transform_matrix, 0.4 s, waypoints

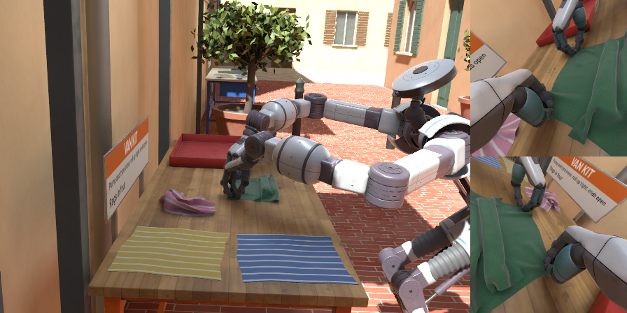R 875 -26 867, 3 2 -100, 73 68 3, 0, tips 23 52 149, 30 68 152, 6 74 152. L 880 219 869, 3 -2 -100, -71 70 -3, 2, tips 22 -50 151, 30 -70 152, 6 -74 153. Base. Camera 881 1901 1459, 1 -97 -26, -100 -2 4
right matrix: -0.679 0.734 0.026 0.875 0.734 0.679 0.019 -0.026 -0.003 0.032 -0.999 0.867; gripper: 0.000; thumb: 0.023 0.052 0.149; index: 0.030 0.068 0.152; middle: 0.006 0.074 0.152
left matrix: -0.699 -0.714 0.027 0.880 -0.715 0.699 -0.017 0.219 -0.007 -0.032 -0.999 0.869; gripper: 0.002; thumb: 0.022 -0.050 0.151; index: 0.030 -0.070 0.152; middle: 0.006 -0.074 0.153
base: 0.000 0.000 0.000

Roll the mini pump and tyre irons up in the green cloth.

right matrix: -0.679 0.734 0.025 0.877 0.734 0.679 0.018 -0.026 -0.004 0.030 -1.000 0.863; gripper: 0.005; thumb: 0.022 0.047 0.152; index: 0.030 0.072 0.153; middle: 0.006 0.073 0.154
left matrix: -0.699 -0.714 0.027 0.882 -0.715 0.699 -0.018 0.218 -0.006 -0.032 -0.999 0.864; gripper: 0.010; thumb: 0.021 -0.044 0.153; index: 0.030 -0.074 0.154; middle: 0.006 -0.074 0.154
